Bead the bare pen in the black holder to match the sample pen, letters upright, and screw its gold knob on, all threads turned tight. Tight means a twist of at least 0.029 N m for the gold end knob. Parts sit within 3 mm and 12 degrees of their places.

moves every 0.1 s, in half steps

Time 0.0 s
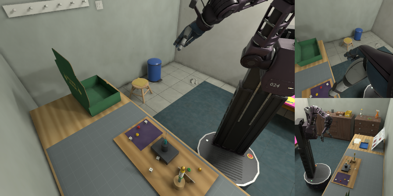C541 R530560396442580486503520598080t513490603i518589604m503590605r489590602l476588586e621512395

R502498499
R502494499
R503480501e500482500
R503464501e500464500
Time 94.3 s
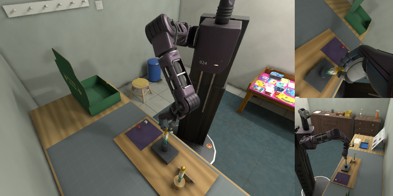C541 R519633348513598488429518568008t512528604i520549605m505549605r491536547l482535543e512541382

R503500501498462501500t500497500i500503500m500503500r500499500e483504507
R501500502498432501500t500496500i500505500m500505500e476502514
R500498500500406500500t500494500i500507500m500507500r500500502l500499502e460506522
R502498499500392500500t500496500i500505500r500499505l500499504e454506528
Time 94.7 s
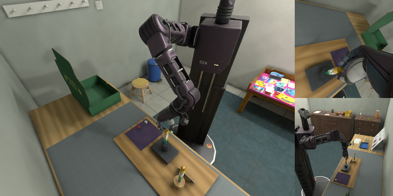C541 R519633348517598497404518522019t512523604i520555605m505555605r491535548l482534544e506542385

R503500498500388500500m500503500
R504500500500390500500e448510538
R504498500500390500500r500500502l500500501e426534553
R503500498497390499500r500500502l500500501e419548564
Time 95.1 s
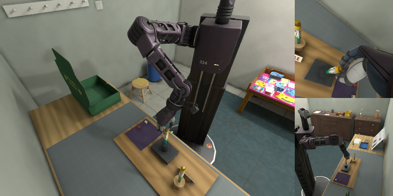C541 R519633348515598511418518445022t512522604i520557605m505557605r492534553l482533547e495545393

R502500499497390499500l500500501e423554571
R503500501500390500500r500500502l500500501e435548568
R503498501500388500500r500500502l501500501
R504498500500388500500l501500501e466520549
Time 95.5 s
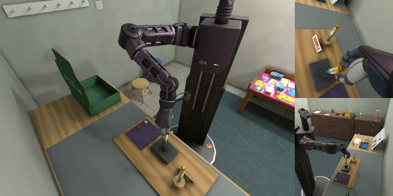C541 R519634348504598518473518405022t512522604i520557605m505557605r492534555l481533548e482553406

R504500500499390498500l501500501
R503500501499400498500l500500501
R502498499499410498500
R503498498499412498500e495524503
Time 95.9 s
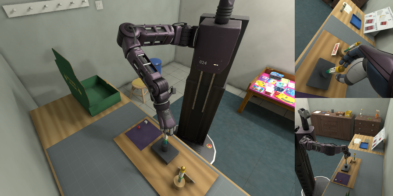C541 R519633348491598515551518416022t512522604i520557605m505557605r492534556l482533549e480554410

R503500498500410500500
R501500502500406500500
R504500503500398500500
R504500503500392500500e519536464
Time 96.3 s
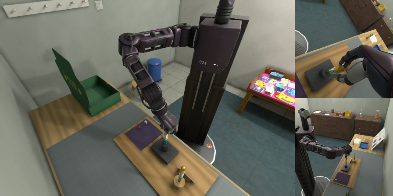C541 R519634348483598506593518468022t512522604i520557605m505557605r492534556l482533549e479563409

R504500503500388500500
R504498503500386500500e533514449
R504500503500386500500
R504500503500392500500
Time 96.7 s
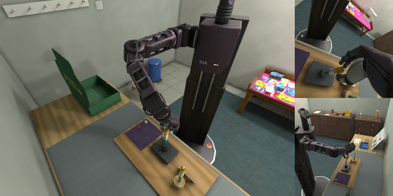C541 R519634348485599492587517546022t512522604i520557605m505557605r492534556l482533549e486567399

R501500502498410501500
R501498502499434503500
R501498502499462503500e538428465
hold
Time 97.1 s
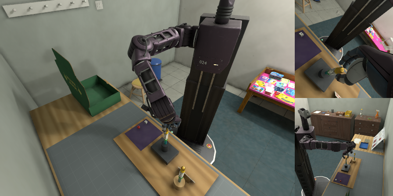C541 R519634348490598486562517577022t512522604i520557605m505557605r492534556l482533549e493561391

hold
hold
hold
hold
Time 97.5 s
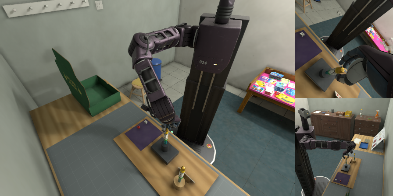C541 R519634348489598486562517577022t512522604i520557605m505557605r492534556l482533549e494558391

R504498500500504500500t500504500i499494500m500495500l500499501
R504498500500508500500
R503500501500518500500i500494500m500495500
R501500502501530502500t500503501i500494500m500495500
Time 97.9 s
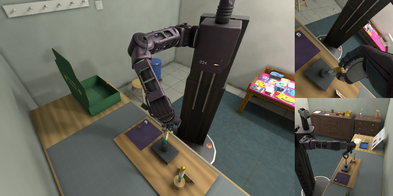C541 R519634348489599487567517572013t512525604i520551606m505552605r492534556l482532550e493558391

R503500501501562502500t500503501i500494500m500495500
R504498500500594500500t500504500i500494500m500494500
R504498500500610500500t501503499i500498499m500499499
R502498499498612501500t501508497i499497498m500497498r500500499l501501499e459496553
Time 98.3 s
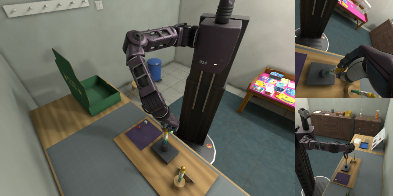C541 R519634348482598498598518513009t512526605i520547606m506549606r492534556l482532550e487558398

R502498499498612501500t502512496i499496498m499496497r500500497l501500498
R502498499497610499500t502513496i498494498m499494497e470482549
R502498499499604498500m499493497l501500498e479482537
R503498498499598498500r500500498l501500498
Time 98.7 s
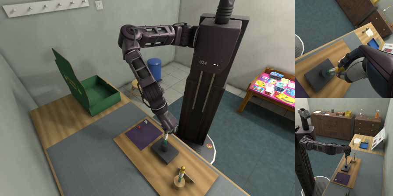C541 R519634348486598511579518441007t513528604i520547606m505549605r492534553l483533548e481555407

R503498498500586500500r500500498
R503498501500576500500r500500498l500500498e528434484
R503498501500568500500e515464494
R504498503500568500500t501511497r500500498l500500498e491510509
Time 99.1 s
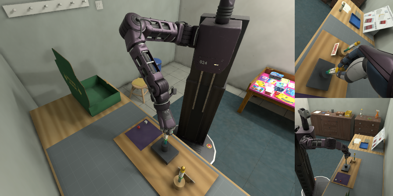C541 R519634348493598516542518411007t513528604i520547606m505549605r492533551l482533546e485544406

R501500502500586500500e471558521
R497498499500604500500
R496498497498614501500t500511496r500501498l500501499
R501498497499614503500
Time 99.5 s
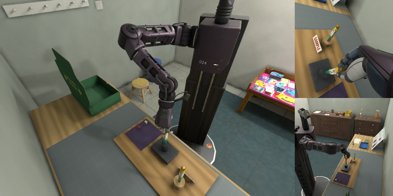C541 R519634348506598517465518408007t512528604i520547606m505549606r492534549l482533544e482554407

R503498501498614501500e527508458
R502498503500612500500e543486446
R502500503500614500500e564458434
R504500503503614501500r500501499l500501499e572448437
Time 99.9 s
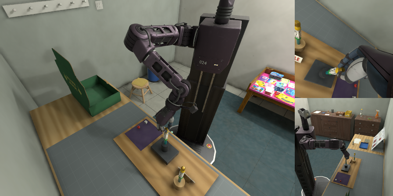C541 R519634348517598506409518462007t512528604i519547605m505549605r492534548l482534544e490552396

R503498501503614501500e573456443
R502498503501614502500e564472455
R502498503500614500500
R502498503500608500500e528506477
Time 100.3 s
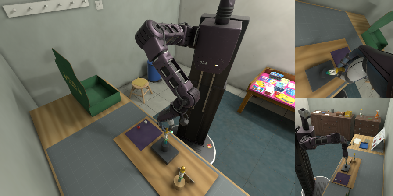C541 R519634348516598492410518541007t512528604i519547605m505549605r492535547l482535543e502547387

R504498503502588499500t501511497r499501499e537490477
R505498502501562502500e557466475
R504498500500534500500e546468484
hold
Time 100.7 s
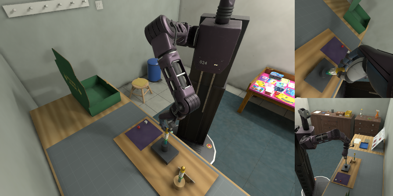C541 R519634348512598487433517572007t512528604i519547605m505549605r491536547l482535543e511542382

R501498502500500500500
hold
hold
hold
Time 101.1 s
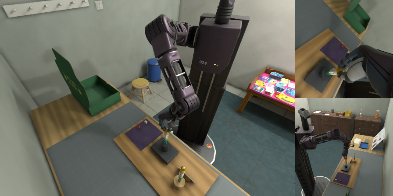C541 R519634348512598487432517572007t512528604i519547605m505549605r491536547l482535543e512542382

R503498501500496500500t501508498i499496499m500495498
R503498501500490500500t500502499i500499499m500499499
R503498501500478500500t500499500i500501500m500501500e493500504
R503498501500464500500t500497500i500504500m500504500e483506507
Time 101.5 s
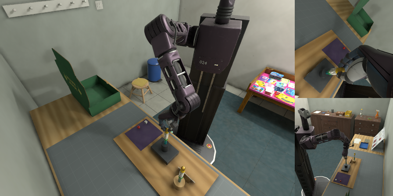C541 R519634348514598489425517563009t512527604i520548606m505550605r491536547l482535543e511542382

R503500501500434500500t500495500i500506500m500506500e474504515
R502500499500406500500t500493500i500510500m500507500r500500501l501498502e460506522
R502498499500392500500t501497500i500507500r500498505l500498504e456506527
R502498499498390501500i500504500m501502500r500499504l500499503
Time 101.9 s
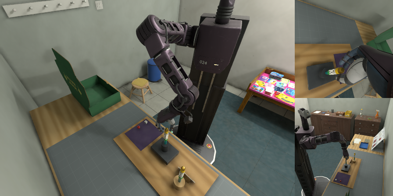C541 R519634348518598500402518502023t512521604i520557606m505557606r491535550l482533545e504543387

R504500500497390499500r501498504l500500502e449504540
R504500500500390500500r500499504l501500501e432528550
R504500500500390500500l501500501e421548560
R502498499500388500500r500501503l500500501e422560569
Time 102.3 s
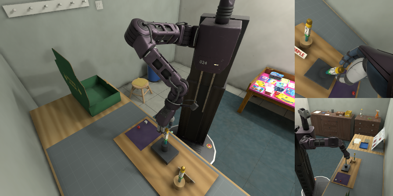C541 R519634348512598513431518430022t512522604i520557606m506557605r492533554l482533547e491547396

R503498501499388498500r500500502l500500501e435554568
R503500501499390498500r500500501l500500501
R504500500499390498500l500500501e466522549
R504500500500392500500l500500501
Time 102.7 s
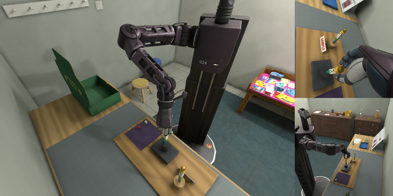C541 R519634348499598518503518402022t512522604i520557606m506557605r492533555l482533548e481555408

R503500501499398498500l500500501
R502498499499408498500l500500501
R503498498499412498500e494520506
R504500500500410500500l501500501
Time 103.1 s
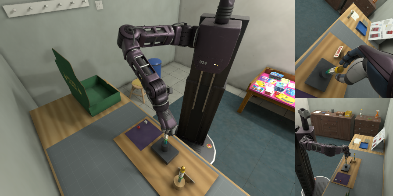C541 R519634348489598514564518425022t512522604i520557606m506557605r492533555l482533549e479556410

R504500503500406500500
R504498503500398500500
R504500503500392500500e516536471
R504500503500388500500
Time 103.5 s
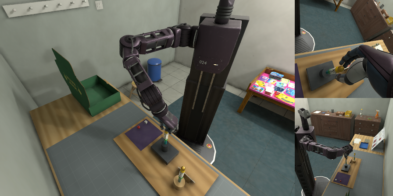C541 R519634348483598503598518488022t512522604i520557606m506557605r492533555l482533550e481565407

R504500503500386500500e533514449
R504500503500388500500
R501498502498390501500
R501498502498410501500
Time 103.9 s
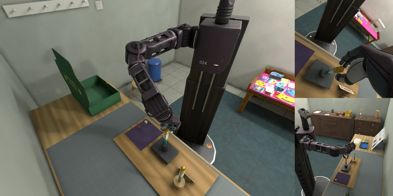C541 R519634348486599490583517554022t512522604i520557606m506557605r492533555l482533550e487568397

R501500502501432502500
R500498500501464502500e538432465
hold
hold
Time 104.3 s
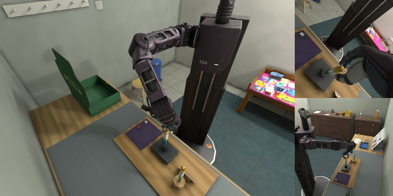C541 R519633348490599487562517577022t512522604i520557606m506557605r492533555l482533550e494559390

hold
hold
hold
R505500502498502501500t500505500i500494500m500494500
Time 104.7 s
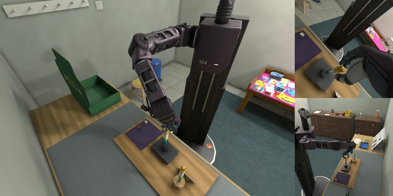C541 R519634348489599487562517576022t512522604i520557606m506557605r492533555l482533550e494559391

R505500502498508501500
R503498501500518500500i500494500m500494500
R503498501500530500500t500504500i500494500m500494500
R503500501500562500500t500504500i500494500m500494500e481492520
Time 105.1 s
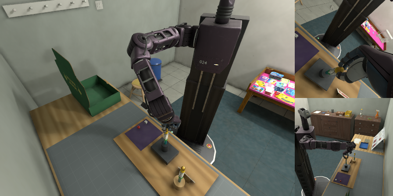C541 R519634348487598488575517564010t512526605i520550606m506550606r492533555l482533550e492559392

R503498498500594500500t500499500i500494500m500496500e466496537
R503498498500608500500t501505499i500498499m499498499
R503500501500612500500t502510497i499497498m499497497r500501498l500500499e457502554
R502500499500612500500t502515495i499496497m499495496r500500497l500500498
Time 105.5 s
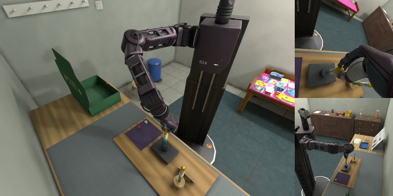C541 R519634348482598502598518493008t512527605i520548606m505549605r492534554l482533549e485558401

R502498499500612500500e473480545
R503498498498606501500i499493498m500493498r500500498l501500498e481476536
R504498500497598499500r500500498l501500498
R503496501499586498500t501511497m500492497r500500498
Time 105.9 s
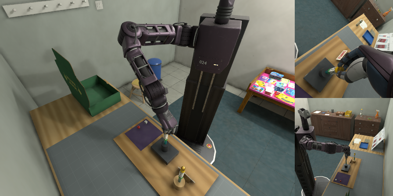C541 R519634348488598512568517429007t513528604i521548606m505549606r492534552l483533547e482552407

R503498501500574500500
R503498501502566499500r500500498l500500498e519460489
R504498503502566499500e491510509
R501500502500584500500t502513496m500494497r500500498e469560522
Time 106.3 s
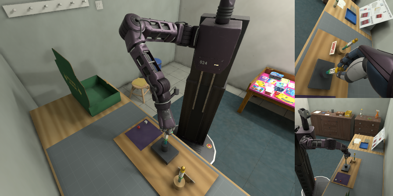C541 R519634348496598518526518405008t512527605i521547606m505548606r492533550l482533545e484545406

R498500501498604501500e472568516
R497498499498614501500r500501498l500501499
R502498499498614501500
R504500500501614502500e529504454
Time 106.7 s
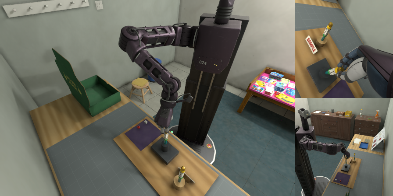C541 R519634348510598514449517416008t512528604i521547606m506549606r492534548l482534544e482556405

R503500501501612502500e544482443
R502500503503612501500e562458435
R502500503503614501500e570448438
R502498503501614502500e573456443
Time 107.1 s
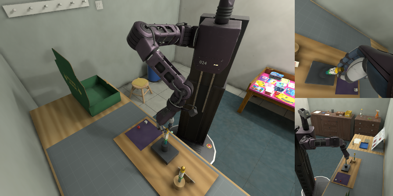C541 R519634348518598503404518479007t511528604i521547606m506549606r492534548l482534544e494549393

R502498503501614502500t504513496m499492497r500501499l500501499e567472451
R504498503501614502500
R504498503502612499500e531510473
R505498504502592499500t507513496r499501500e536492478
